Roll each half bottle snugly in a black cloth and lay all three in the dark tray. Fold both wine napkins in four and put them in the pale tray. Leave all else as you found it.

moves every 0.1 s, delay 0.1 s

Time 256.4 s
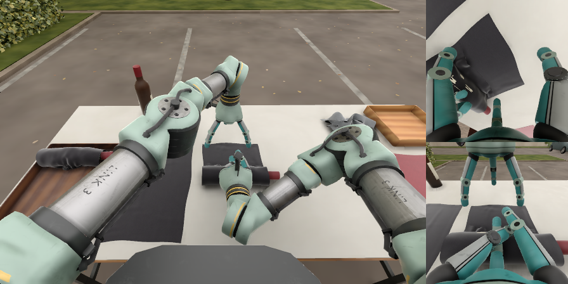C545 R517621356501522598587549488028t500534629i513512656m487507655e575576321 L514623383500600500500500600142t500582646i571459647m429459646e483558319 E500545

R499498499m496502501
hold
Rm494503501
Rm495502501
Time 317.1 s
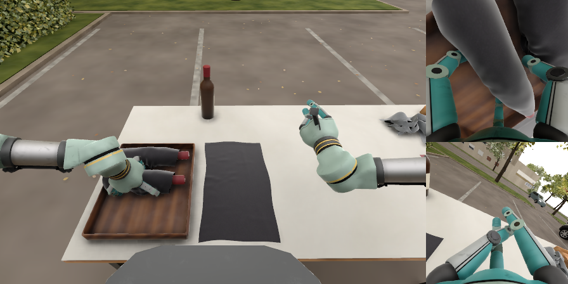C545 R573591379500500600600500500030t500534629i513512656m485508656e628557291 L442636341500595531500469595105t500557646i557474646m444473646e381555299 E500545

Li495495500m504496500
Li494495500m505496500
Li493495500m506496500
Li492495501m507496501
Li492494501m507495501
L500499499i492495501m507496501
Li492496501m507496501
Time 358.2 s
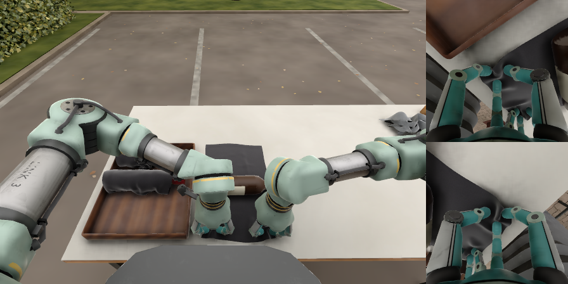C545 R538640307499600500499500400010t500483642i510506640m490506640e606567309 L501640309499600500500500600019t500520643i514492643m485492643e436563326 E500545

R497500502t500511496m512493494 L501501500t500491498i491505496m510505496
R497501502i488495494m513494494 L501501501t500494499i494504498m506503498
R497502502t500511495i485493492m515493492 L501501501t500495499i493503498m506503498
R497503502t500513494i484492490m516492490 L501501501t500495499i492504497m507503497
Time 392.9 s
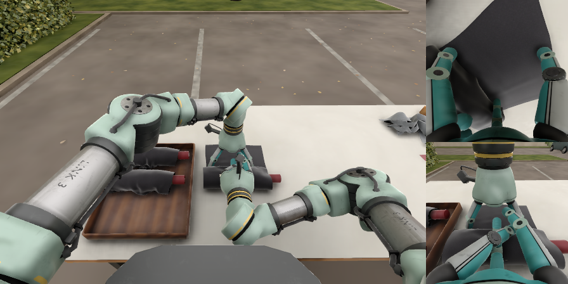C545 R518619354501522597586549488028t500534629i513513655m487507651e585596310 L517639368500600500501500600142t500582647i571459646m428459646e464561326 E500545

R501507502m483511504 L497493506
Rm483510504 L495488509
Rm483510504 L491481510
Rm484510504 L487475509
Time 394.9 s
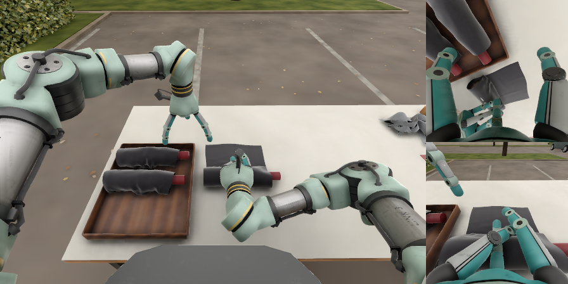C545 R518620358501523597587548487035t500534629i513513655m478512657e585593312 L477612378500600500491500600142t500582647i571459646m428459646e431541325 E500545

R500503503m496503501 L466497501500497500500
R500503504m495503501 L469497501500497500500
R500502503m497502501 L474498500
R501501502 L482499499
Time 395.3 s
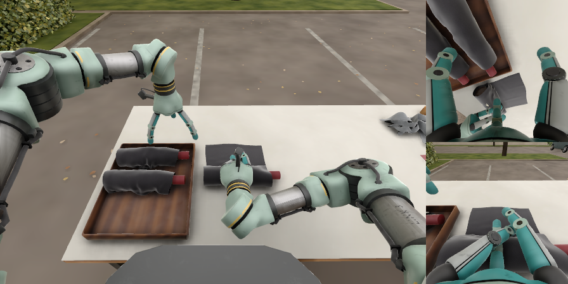C545 R518621359501523597587548487034t500534629i513513655m480511657e585592312 L466611379501600500487500599142t500582647i571459646m428459646e423540323 E500545

Rm497501500 L490499499
R501501500
Rm496502501
hold
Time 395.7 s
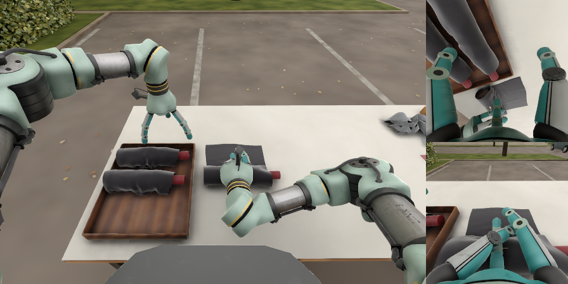C545 R518620360501523597587548487032t500534629i513513655m482509656e585591313 L463611379501600500487500599142t500582647i571459646m428459646e421540323 E500545

Rm495503501
Rm495503501
Rm497502500
Rm498502500 L502499499
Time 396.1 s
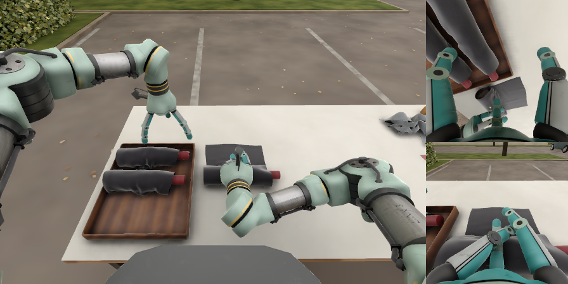C545 R518621360501523597587548487033t500534629i513513655m481510657e585591312 L463611379500600500487500599142t500582647i571459646m428459646e421540322 E500545

Rm496503500 L502499500
Rm496502500
Rm497501500 L501499500
hold
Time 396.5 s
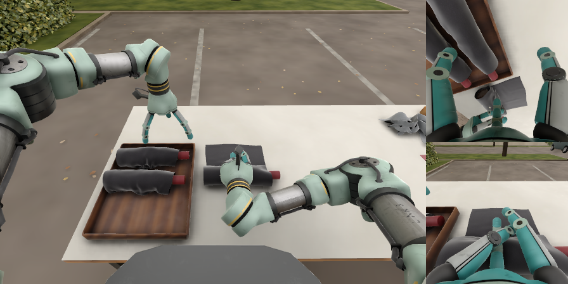C545 R518620360501523597587548487029t500534629i513513655m486508655e585591313 L464611379500600500487500599142t500582647i571459646m428459646e422540323 E500545

Rm496502501
Rm496502501
R500502500m495502501
R500501502m494502501
R500501506
R501501509
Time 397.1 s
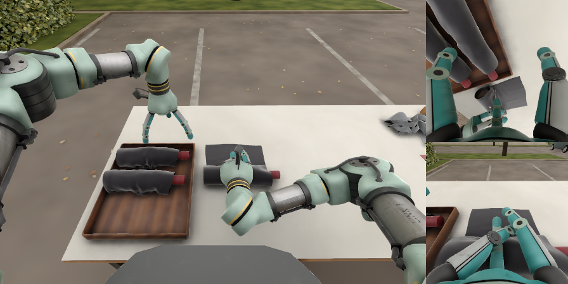C545 R518620361501523597587548487028t500534629i513513655m486507655e585590313 L464611379500600500487500599142t500582647i571459646m428459646e422540323 E500545

R501502512
R501501513
R500501513
R500501512
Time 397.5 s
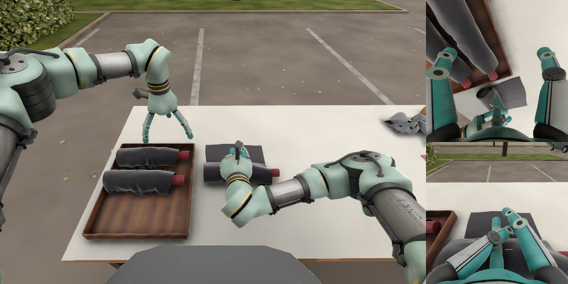C545 R518620366502523597587548487029t500534629i513513655m485507655e584587314 L464611379500600500487500599142t500582647i571459646m428459646e422540323 E500545

R500501512m496503501
R501501512
R501501511
R501500509m498502501
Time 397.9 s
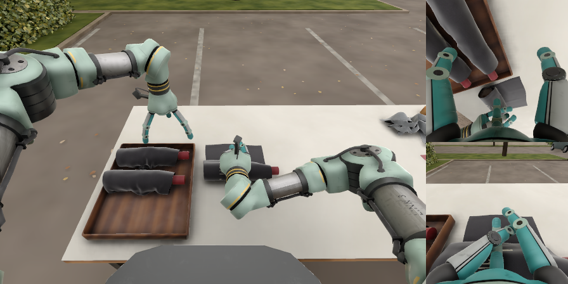C545 R518620370501523597587548487030t500534629i513513655m484508655e584584316 L464611379500600500487500599142t500582647i571459646m428459646e422540323 E500545

R501500506
hold
hold
hold
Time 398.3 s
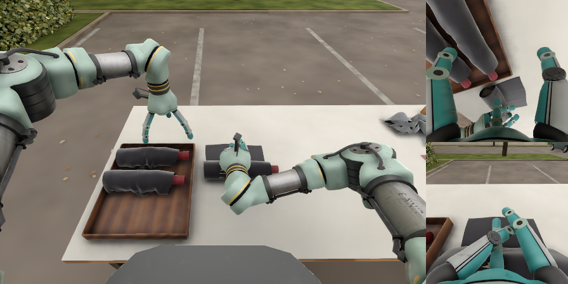C545 R518621372502523597587548487031t500534629i513513655m483509656e583583316 L464611379500600500487500599142t500582647i571459646m428459646e422540323 E500545

R500493498
R500488496m501500500
R500485492
R501486486m502499499
R501490479501500500500
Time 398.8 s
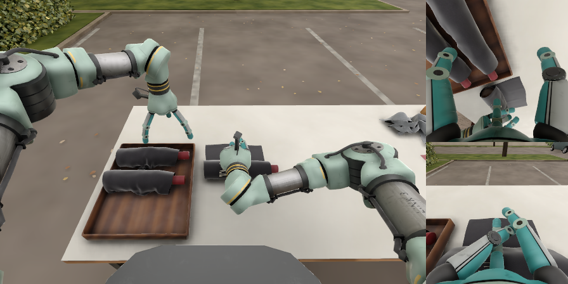C545 R518617370501523597587548487031t500534629i513513655m483509656e585583316 L464611379500600500487500599142t500582647i571459646m428459646e422540322 E500545

R501494474
R500499471
R500503470
R500507474
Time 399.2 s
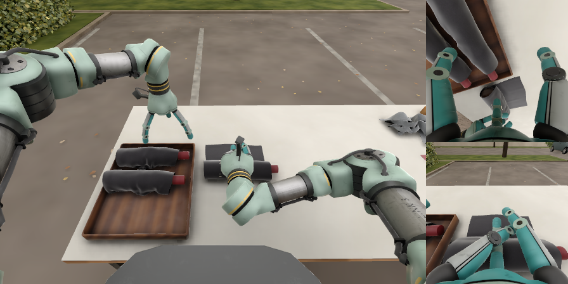C545 R519616361501522597587548488030t500534629i513513655m485508655e586590312 L464611379500600500487500599142t500582647i571459646m428459646e422540323 E500545

R500511480
R500513488
R500512494
R500508498
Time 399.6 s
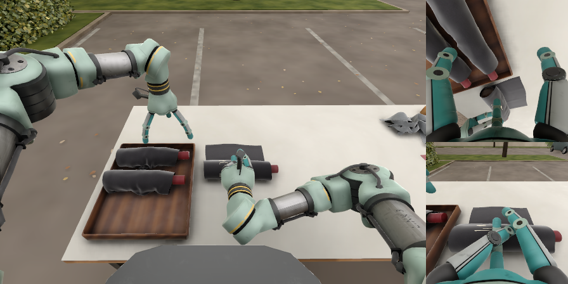C545 R519620355501522598587548488030t500534629i513513655m485508655e585595310 L464611379500600500487500599142t500582647i571459646m428459646e422540323 E500545

Rm499500501
hold
hold
hold
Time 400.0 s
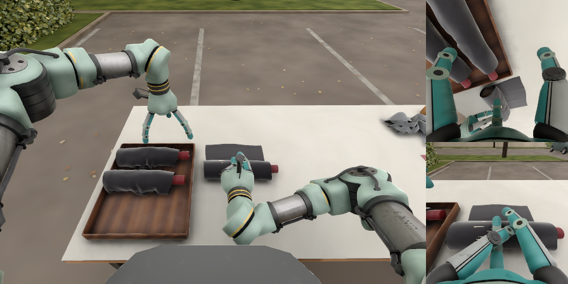C545 R519622355501522598587548488027t500534629i513513655m488507655e585596310 L464611379500600500487500599142t500582647i571459646m428459646e422540323 E500545

hold
R500500502m493503501
R500500505
R500500509
R500500512
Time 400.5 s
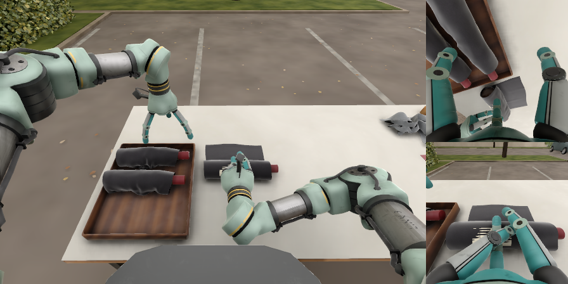C545 R519622356501522598587548488026t500534629i513513655m489505654e585595310 L464611379500600500487500599142t500582647i571459646m428459646e422540323 E500545

R500500514
R500500514
R500500514m490505503
R501500514m489506503
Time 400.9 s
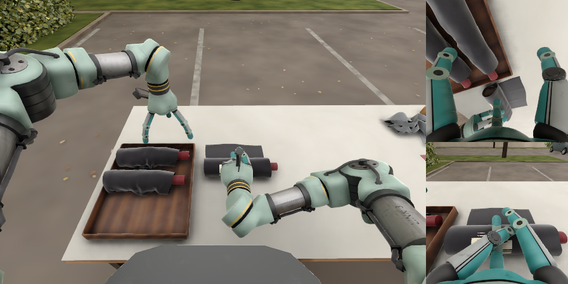C545 R519621362501522598587548488026t500534629i513513655m490505654e585591313 L464611379500600500487500599142t500582647i571459646m428459646e422540323 E500545

R501501514m488507503
R501501514m489507502
R500501514m488507503
R501501514m488508503
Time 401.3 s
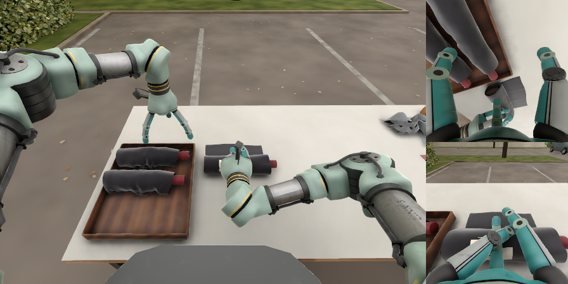C545 R519621367501522598587548488028t500534629i513513655m487506655e584587315 L464611379500600500487500599142t500582647i571459646m428459646e422540323 E500545

R501502514m488507502
R501501515m489507502
R501501514m492505501
R501500514m493505501
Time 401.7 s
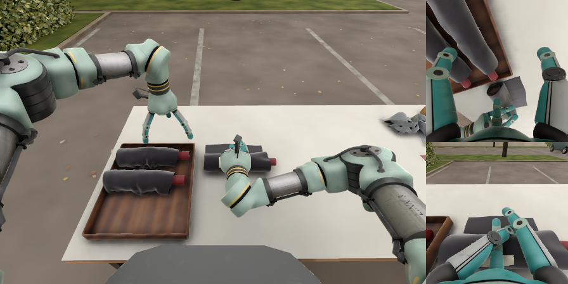C545 R519621373502522597587548488032t500534629i513513655m481509657e584584316 L464611379500600500487500599142t500582647i571459646m428459646e422540323 E500545

R501501513m493505501
R501501514m494505501
R501501514m494505500
R501501515m495505500
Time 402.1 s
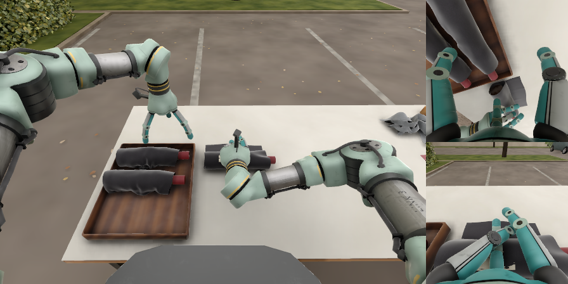C545 R519621378502522597587548488033t500534629i513513655m480510657e583581317 L464611379500600500487500599142t500582647i571459646m428459646e422540323 E500545

R501502514
R501500514m495504500
R501500514m493504500
R501500514m495503499
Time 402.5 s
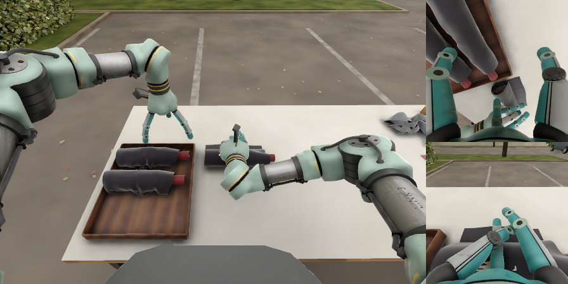C545 R519621383502523597587548487031t500534629i513513655m483510656e581579318 L464611379500600500487500599142t500582647i571459646m428459646e422540323 E500545

R501500512m493504499
R501502508
Rm494504499
R501506500m493504500
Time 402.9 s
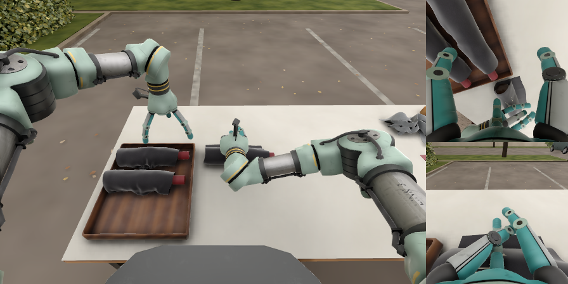C545 R519620388502522597587548487031t500534629i513513655m484509654e581577320 L464611379500600500487500599142t500582647i571459646m428459646e422540323 E500545

hold
Rm493504501
Rm493503502
R500498499500500500500
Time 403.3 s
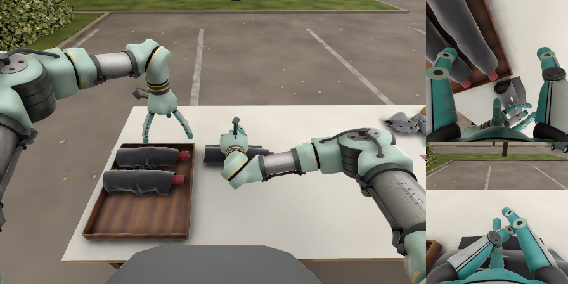C545 R519620389502523597587548487030t500534629i513513655m485508653e581576320 L464611379500600500487500599142t500582647i571459646m428459646e422540323 E500545

R500497497501500500500
R500494495503500501500m495503502
R501492490m497502501
R501491484m498501501
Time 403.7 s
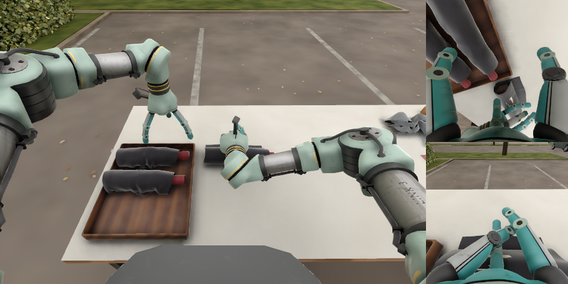C545 R519619387501523597586549487034t500534629i513513655m479511655e581576319 L464611379500600500487500599142t500582647i571459646m428459646e422540322 E500545

R501492478m502498500
R500495473501500500500m504498500
R500499470
R500504470m505498500
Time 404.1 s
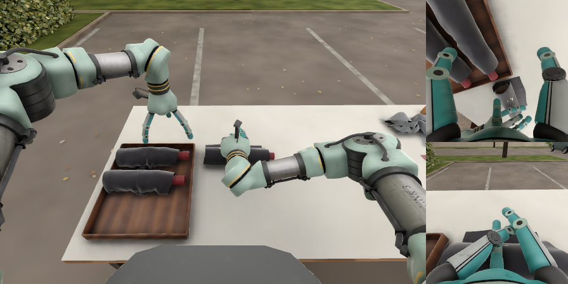C545 R519617380501522598586549488033t500534629i513513655m480511656e584580317 L464611379500600500487500599142t500582647i571459646m428459646e422540323 E500545

R500508475m504498500
R500511481
R500513489
R500513494
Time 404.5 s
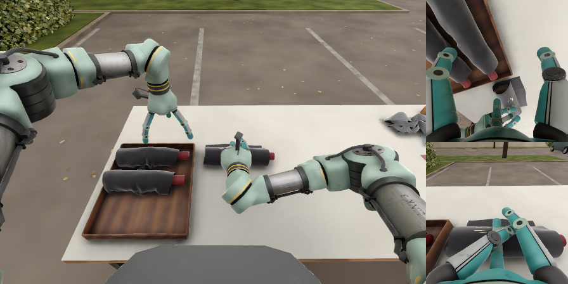C545 R519621372501521598586549488030t500534629i513513655m485508656e584586315 L464611379500600500487500599142t500582647i571459646m428459646e422540323 E500545

hold
Rm496501501
Rm490505503
R501503500m488506503
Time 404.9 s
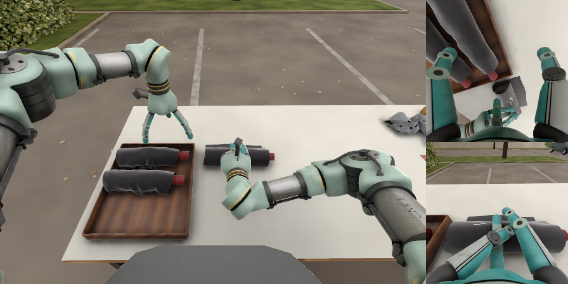C545 R519623371501521598586549488023t500534629i513513655m494503653e584587314 L464611379500600500487500599142t500582647i571459646m428459646e422540323 E500545

Rm487507503
Rm486507504
R500502502m484508504
R500502505m483508504
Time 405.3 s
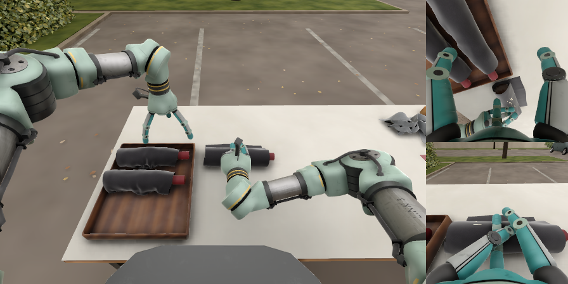C545 R519623371501521598586549488025t500534629i513513655m491504654e584587315 L464611379500600500487500599142t500582647i571459646m428459646e422540323 E500545

R500501510m484508503
R500500512m485507502
R500500514m485508502
R500500514m484508502
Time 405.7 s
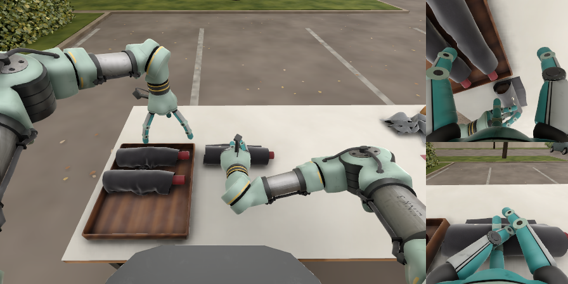C545 R519622375501521598586549488027t500534629i513513655m489506655e583585316 L464611379500600500487500599142t500582647i571459646m428459646e422540323 E500545

R500500515m484508502
R500501514m484508501
R500501515
R500503514m484508501
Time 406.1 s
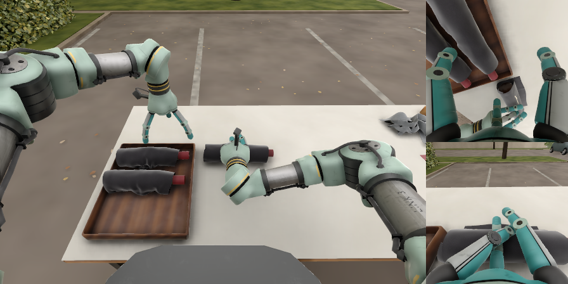C545 R519621381501521598586549488025t500534629i513513655m491505653e582582317 L464611379500600500487500599142t500582647i571459646m428459646e422540323 E500545

R501505514m480510503
R501506515
R501505516m480510504
R501505515m481510503
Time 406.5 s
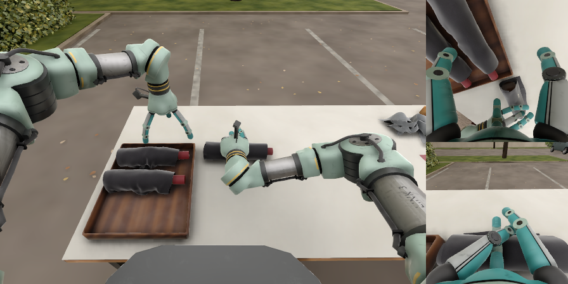C545 R519620387501522598586549488028t500534629i513513655m487507654e581578319 L464611380500600500487500599142t500582647i571459646m428459646e422541324 E500545

R501504515m481510503
R500504514
R500503514m482510502
R500503514m484509502
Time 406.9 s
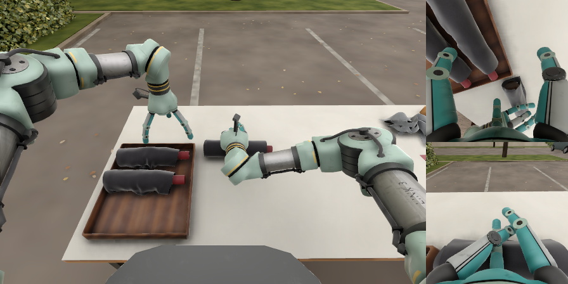C545 R519619393501522597586549488034t500534629i513513655m480511656e580575320 L464611379500600500487500599142t500582647i571459646m428459646e422541323 E500545

R500503514m487507501
R500503514m490505501
R500502514m494503501
R501502514m497501501
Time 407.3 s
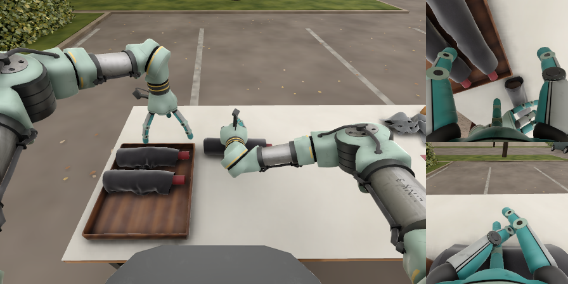C545 R519619398501522597586549488039t500534629i513513655m472515657e578574321 L464611379500600500487500599142t500582647i571459646m428459646e422540323 E500545

R501501514
R500499513m503498500
R500499511m507496499
R500499508m510494498
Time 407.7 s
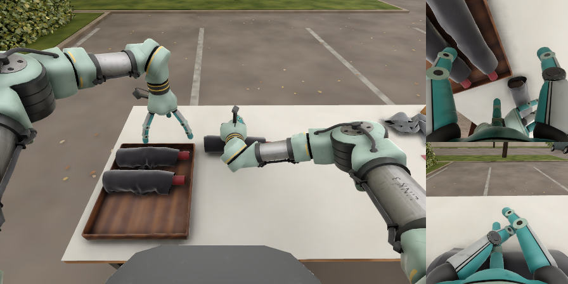C545 R519620403501522598586549488038t500534629i513513655m474514657e576573321 L464611379500600500487500599142t500582647i571459646m428459646e422540322 E500545

R501499505m510495498
Rm507496499
hold
hold
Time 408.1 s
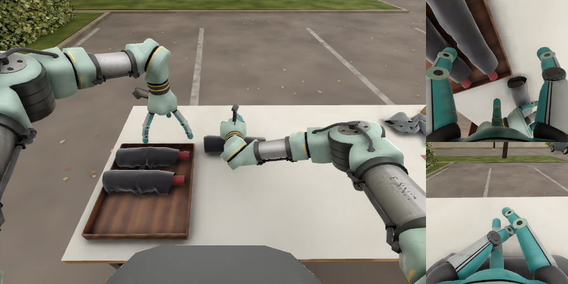C545 R519620405501522598586549488031t500534629i513513655m483508656e575573321 L464611379500600500487500599142t500582647i571459646m428459646e422540322 E500545

hold
R500493497 Lt500494500i494504500m506503500
R501488494 Lt500488500i489507500m511506500
R502481492 Lm510506500
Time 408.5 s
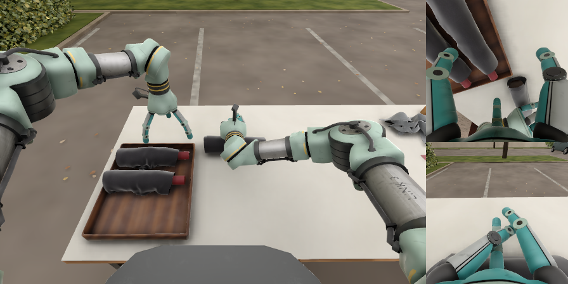C545 R519618404501521598586549488030t500534629i513513655m484508656e576572321 L464611379500600500487500599135t500576647i565463647m434462647e422540322 E500545

R504477489 L502499498t500493500i496502500m503502500
R507473487497502502500 L503499498501500500500t500501500i499501500m502501500
R510473484493505504500 L505499498t500501500
R516474483489507506500 L506498499502501501500t500499499m502501500
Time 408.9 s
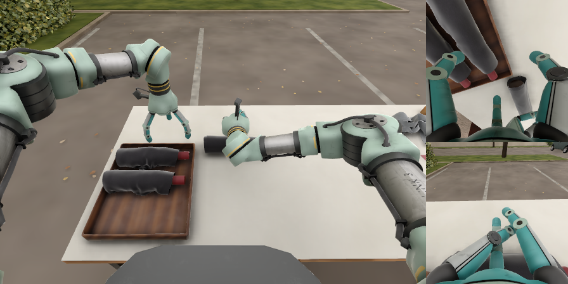C545 R522610400503525597585550484030t500534629i513513655m484508656e581567321 L465611379500600501487499599125t500571647i560465647m439465647e422540322 E500545

R520477482487509507500 L508498499502501501500t500499500i497502501m502501501
R526478482487510508500 L510499499503502500500t500494501i490506502m509506502
R529480482486510508500 L512499499503502500500t500498500i497502500m503502500
R530483482486510508500 L513499500503502500500t500493501i493504501m507504501
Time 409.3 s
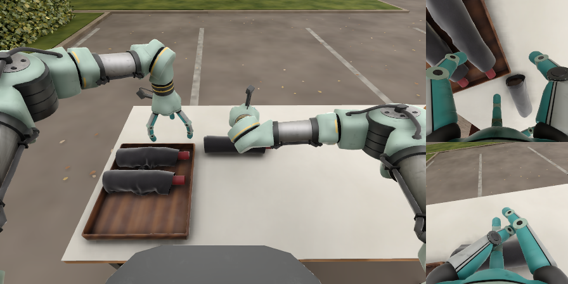C545 R530603394511541591577554466030t500534630i513513655m484508656e589561319 L468611379500600504489496599112t500567648i554469648m445469648e423540323 E500545

R530486481486510508500 L514499500t500502499i505497499m495497499
R528490481486511508500e518480493 L515499500502501500500m495497499
R526492481486511508500 L516500500503501500500i506496499
R524494480486510508500 L518500500503502500500
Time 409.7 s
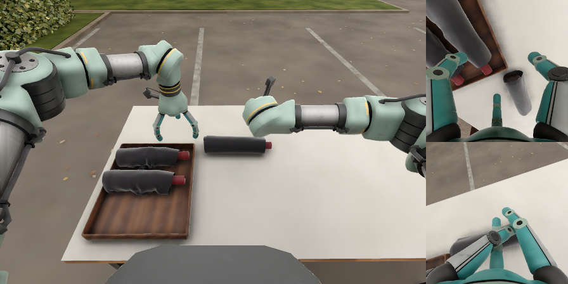C545 R541599387516558580566554447030t500534630i513513655m484508656e596553316 L473611380500600507491494599119t500568647i558467647m441466647e426540324 E500545

R524495479486510508500 L519500500503502500500
R524496478486510508500 L521500500502502500500
R523496478485510508500 L524500500503502500500
R523496478485510508500 L525500501
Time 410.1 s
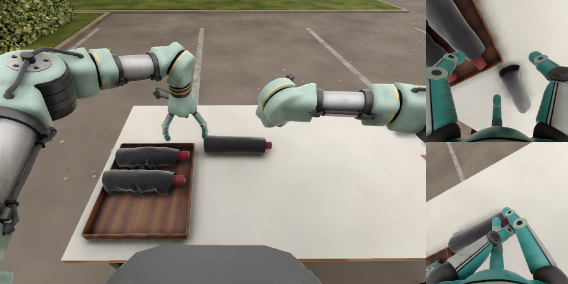C545 R550598379519573566553550431030t500534630i513513655m484508656e603548312 L481612380500600509493491599121t500569647i559466647m441466647e432541325 E500545

R522496477486510508500 L527500501503501500500
R522496477486510508500 L527500501503501500500
R521497477486510508500 L528501500503502500500
R521497478486510508500 L527501499503502500500
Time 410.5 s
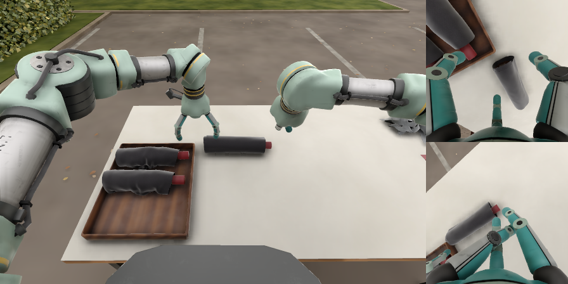C545 R558598370518585550538541417030t500534630i513513655m484508656e609543308 L491612381500599513495487599121t500569647i559466647m441466647e440542326 E500545

R520498477486510507500 L527502499
R518498477485510507500 L526502499502502500500
R517499477485510508500 L526503499503502500500
R517499478486510508500 L526504499503502500500
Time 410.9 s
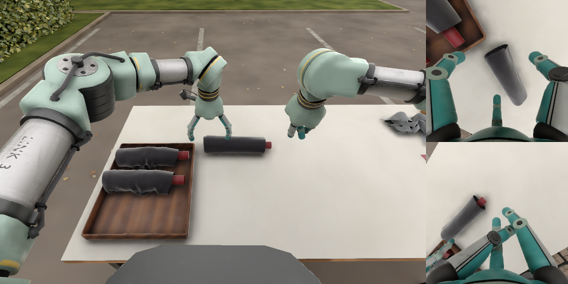C545 R565598362514594531524528407030t500534630i513513655m484508656e614540303 L501614382500599515497485599121t500569647i559466647m441466647e448543326 E500545

R517500478486510508500 L527505498503501500500
R517501477486510508500 L528505498503501500500
R516502478486510508500 L528506498503502500500
R514502480487509507500 L525506499
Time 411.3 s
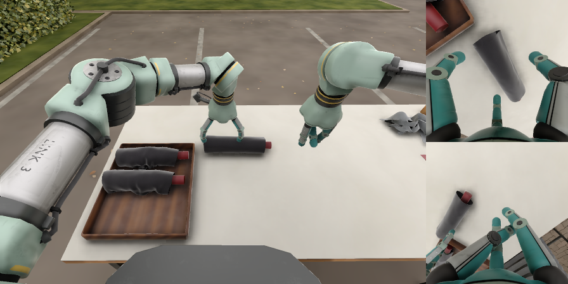C545 R571599353506599513509513401030t500534630i513513655m484508656e619540298 L511616382500598519499481598121t500569647i559466647m441466647e457545326 E500545

R511502483489507506500 L521505499502501500500
R507501486492505504500 L515503499502501500500
R505500489494504503500 L510502498
L505500498
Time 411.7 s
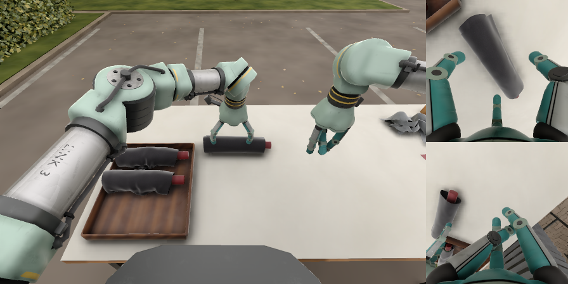C545 R574600348501600502501502400030t500534630i513513655m484508656e622540295 L518618382500598521501479598121t500569647i559466647m441466647e464547325 E500545

hold
hold
L499499498
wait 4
L497498498
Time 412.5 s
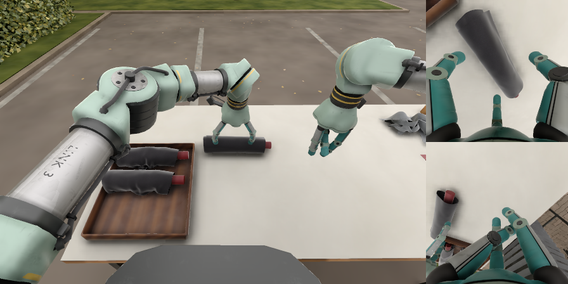C545 R575600347500600500500500400030t500534630i513513655m484508656e622540295 L519618382500598521501479598121t500569647i559466647m441466647e465548325 E500545

hold
hold
hold
L499501498t500501500i501499500m499499500
L499504497
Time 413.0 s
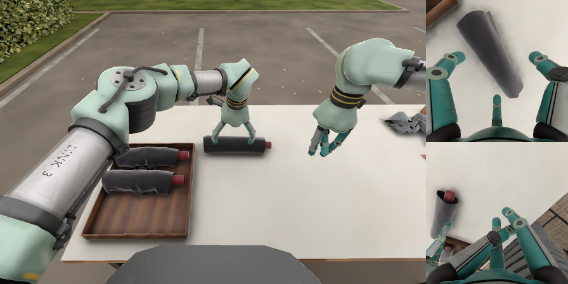C545 R575600347500600500500500400030t500534630i513513655m484508656e622540295 L518618382500598521501479598121t500569647i559466647m441466647e464548325 E500545

L499508496500501500500t500501500
L499511495
L498514496500502500500
L498516496
